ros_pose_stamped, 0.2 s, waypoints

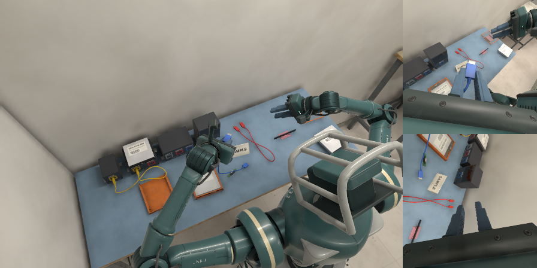R 440 -91 345, 54 54 -64, 45 45 77, 23. L 347 182 446, 47 -61 -64, -78 -63 1, 19. Base. Camera -62 410 1196, 52 -19 -83, -39 -92 -4
right_pose: {position: {x: 0.4396, y: -0.0911, z: 0.3451}, orientation: {x: 0.347, y: 0.836, z: 0.392, w: 0.162}}
right_gripper: {position: 0.0228}
left_pose: {position: {x: 0.3470, y: 0.1818, z: 0.4461}, orientation: {x: 0.818, y: -0.389, z: 0.380, w: 0.189}}
left_gripper: {position: 0.0188}
base: {forward: 0.0000, left: 0.0000, turn_left: 0.000}

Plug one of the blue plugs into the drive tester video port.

left_pose: {position: {x: 0.3470, y: 0.1817, z: 0.4462}, orientation: {x: 0.818, y: -0.389, z: 0.380, w: 0.189}}
left_gripper: {position: 0.0000}
base: {forward: 0.0001, left: 0.0000, turn_left: 0.000}
